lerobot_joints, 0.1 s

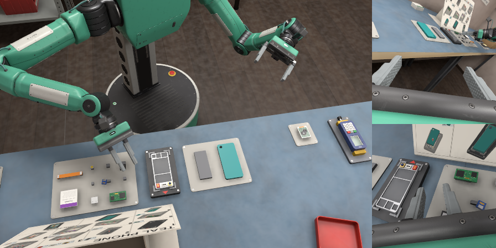R joints 101 82 -101 119 -132 49 55, 628 -445 880, 83 -3 -56, -3 -100 0, 31. L joints 32 22 0 108 -92 79 -15, 615 175 914, 36 -92 -19, -85 -40 34, 110. Torso joints 432. Base. Camera 1087 -582 1755, -45 35 -82, 60 80 2
{"right_j1.pos": 101.3, "right_j2.pos": 82.1, "right_j3.pos": -101.2, "right_j4.pos": 118.9, "right_j5.pos": -131.9, "right_j6.pos": 48.8, "right_j7.pos": 55.2, "right_grip.pos": 28, "left_j1.pos": 32.0, "left_j2.pos": 22.4, "left_j3.pos": 0.1, "left_j4.pos": 108.3, "left_j5.pos": -92.1, "left_j6.pos": 78.6, "left_j7.pos": -15.3, "left_grip.pos": 100, "t1.pos": 432.2, "forward.pos": 0.0, "left.pos": 0.0, "turn_left.pos": 0.0}

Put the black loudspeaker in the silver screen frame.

{"right_j1.pos": 102.7, "right_j2.pos": 81.2, "right_j3.pos": -103.2, "right_j4.pos": 122.4, "right_j5.pos": -139.2, "right_j6.pos": 58.8, "right_j7.pos": 68.1, "right_grip.pos": 28, "left_j1.pos": 31.9, "left_j2.pos": 22.4, "left_j3.pos": 0.2, "left_j4.pos": 108.2, "left_j5.pos": -92.1, "left_j6.pos": 78.5, "left_j7.pos": -15.4, "left_grip.pos": 100, "t1.pos": 433.2, "forward.pos": 0.0, "left.pos": 0.1, "turn_left.pos": 0.0}
